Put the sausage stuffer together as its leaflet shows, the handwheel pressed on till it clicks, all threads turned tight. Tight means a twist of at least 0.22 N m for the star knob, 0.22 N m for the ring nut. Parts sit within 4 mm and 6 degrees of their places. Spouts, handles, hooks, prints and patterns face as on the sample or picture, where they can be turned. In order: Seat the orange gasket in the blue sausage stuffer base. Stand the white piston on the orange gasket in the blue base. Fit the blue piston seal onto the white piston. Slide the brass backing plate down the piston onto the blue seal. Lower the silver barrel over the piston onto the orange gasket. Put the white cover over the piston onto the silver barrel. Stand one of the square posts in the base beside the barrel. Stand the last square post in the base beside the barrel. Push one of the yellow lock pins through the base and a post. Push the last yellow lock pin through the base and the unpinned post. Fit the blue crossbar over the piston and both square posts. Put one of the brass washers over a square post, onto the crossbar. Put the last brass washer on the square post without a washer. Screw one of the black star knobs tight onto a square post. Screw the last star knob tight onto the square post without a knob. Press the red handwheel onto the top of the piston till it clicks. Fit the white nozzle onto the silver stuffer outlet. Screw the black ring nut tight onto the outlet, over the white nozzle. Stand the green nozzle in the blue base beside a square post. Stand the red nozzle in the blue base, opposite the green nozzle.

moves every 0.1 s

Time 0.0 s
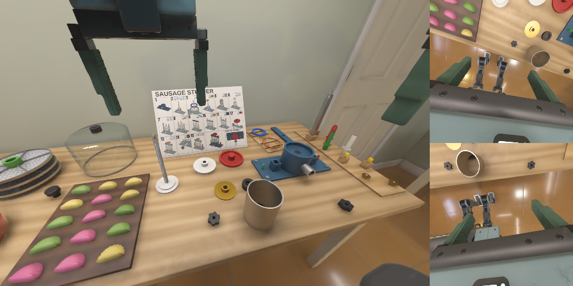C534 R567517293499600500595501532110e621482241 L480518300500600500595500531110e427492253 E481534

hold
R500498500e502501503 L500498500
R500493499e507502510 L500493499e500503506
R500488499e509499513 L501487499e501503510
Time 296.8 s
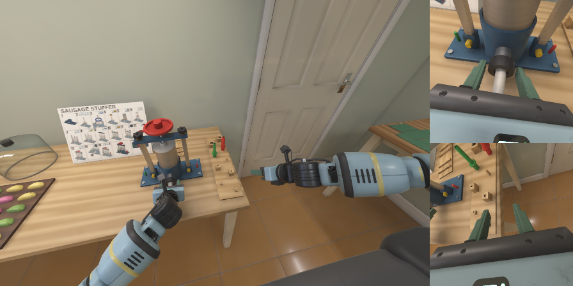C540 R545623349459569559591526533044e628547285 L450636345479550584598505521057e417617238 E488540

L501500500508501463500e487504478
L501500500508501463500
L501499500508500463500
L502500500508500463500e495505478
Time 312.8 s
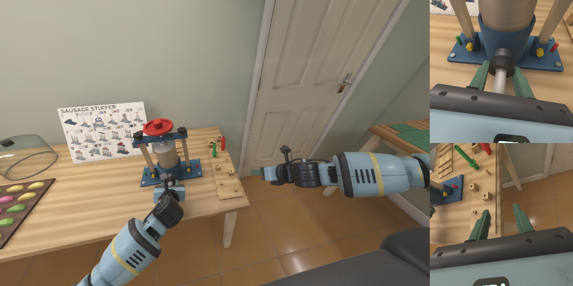C540 R545623349459569559591526533044e627547285 L450636345470548582595526519044e416616240 E488540

L499501500492499536500
L499501500492499537500
L499501500492499538500e515492520
L499501500493499535500
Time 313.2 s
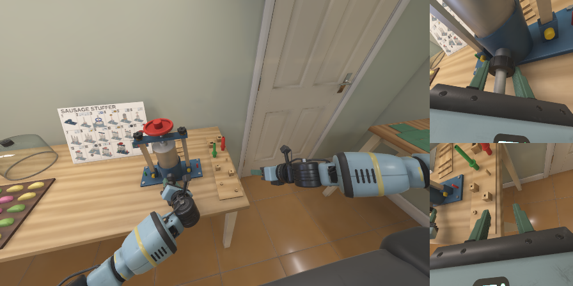C540 R545623349459569559591526533044e627547285 L449635345446534577566574513044e422613248 E488540

L500501500494499529500
L500501500496499520500
L500501500498500510500
hold
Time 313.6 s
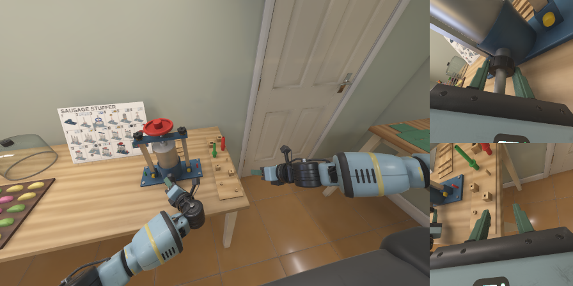C540 R545623349459569559591526533044e627547285 L449635345439524575545589509044e426612252 E488540

hold
L500501500501500500512
hold
hold
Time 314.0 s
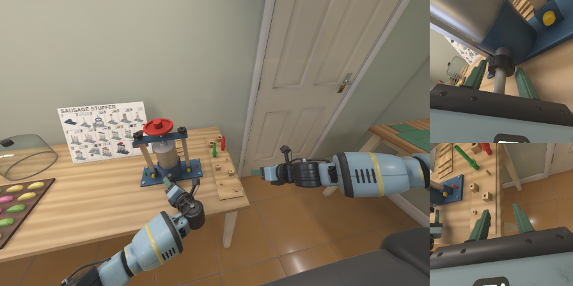C540 R545623349459569559591526533044e627547285 L449636345439523576545589510056e426612252 E488540

L501500501
L501500501500500498500
L501501501502500487500
L501501500506500472500
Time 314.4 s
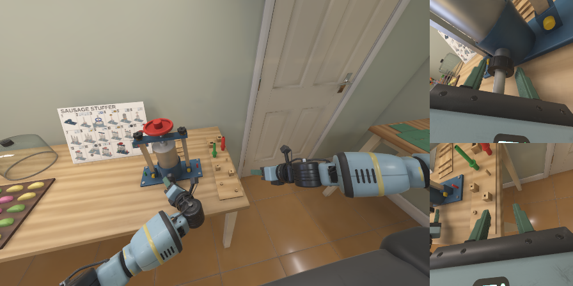C540 R545623349459569559591526533044e627547285 L449636346442529576557581512056e426612251 E488540

L501501500508500464500e484506485
L500501500508500463500
L501501500508501463500
L502501500508501463500
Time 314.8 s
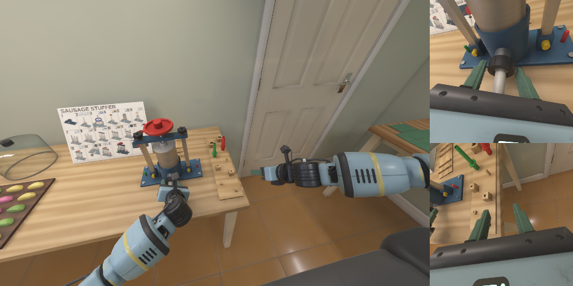C540 R545623349459569559591526533044e628547285 L450636346465546581591536519056e419615244 E488540

L501501500508500463500e485505479
L501500501508500463500
L501500501508500463500
L501501500508501463500
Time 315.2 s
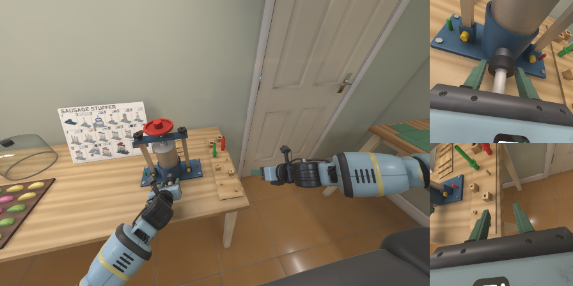C540 R545623349459569559591526533044e627547285 L450636346492549587596479520056e414618234 E488540

L501500500508501463500e490505478
L501499500508500463500
L501499500508500463500
L502499500508501464500
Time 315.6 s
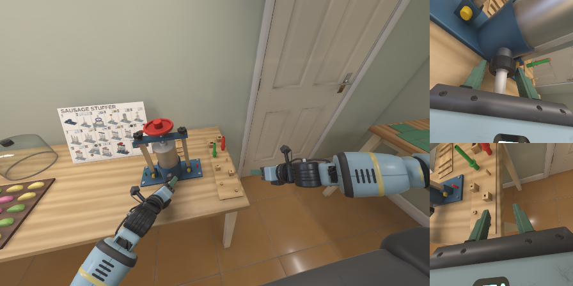C540 R545623349459569559591526533044e627547285 L450635346517535592569429514056e412620225 E488540

L501499500507500468500
L500499500506500475482
L500499500504500485500
hold
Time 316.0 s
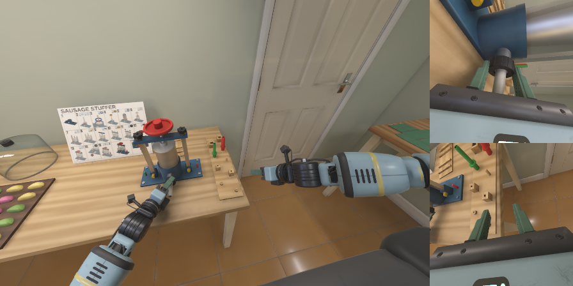C540 R545623349459569559591526533044e627547285 L450635346526521594543410508044e412622221 E488540

hold
L500502500499500502500
L500502500497500513493
L500503500494500528504e495496510
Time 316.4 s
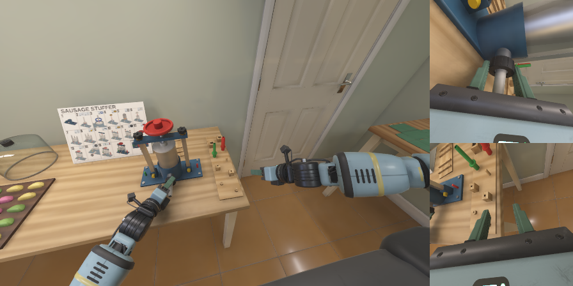C540 R545623349459569559591526533044e627547285 L450635346523527594555417511044e413622221 E488540

L499503500492500536500
L499503500492500538500
L499503500492500538500
L499502500491500538500
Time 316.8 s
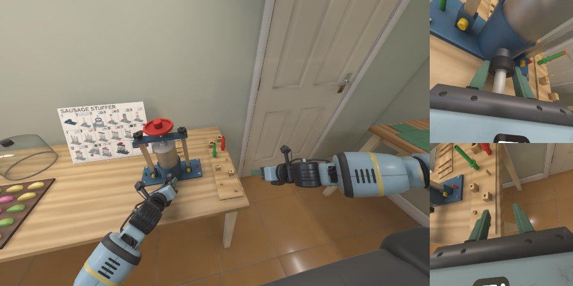C540 R545623349459569559591526533044e627547285 L450635346502545589590461518044e412619228 E488540

L499502500491500538500e506493525
L499502500492500538500
L499502500491500538500
L499502500491499538500e513493524
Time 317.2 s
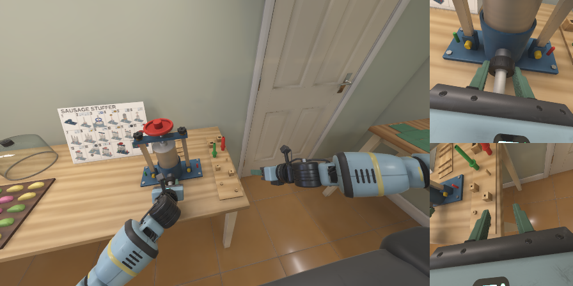C540 R545623349459569559591526533044e627547285 L450636346474549583596517520044e415617238 E488540

L499502500491499538500
L499501500491499538500
L499501500492499538500
L499501500492499537500e515492519
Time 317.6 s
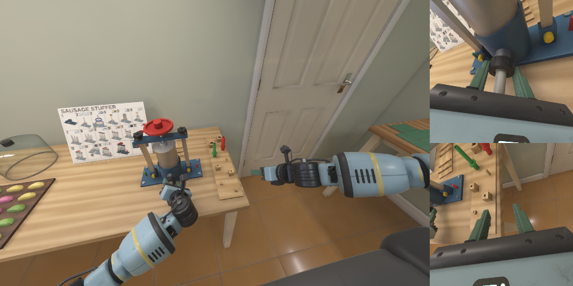C540 R545623349459569559591526533044e627547285 L449636346449536578571568515044e421614247 E488540

L499501500493499532500
L499501500494499526500
L500501500496499516500
hold
